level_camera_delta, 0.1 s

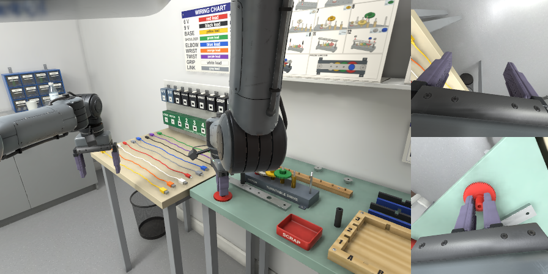R 31 453 723, 0 100 0, -23 0 97, 18. L -351 365 725, 0 100 0, -98 0 -18, 94. Base. Camera 1261, -2 35 94, 100 5 0

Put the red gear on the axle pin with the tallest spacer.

R500500500500500500482 B500500500
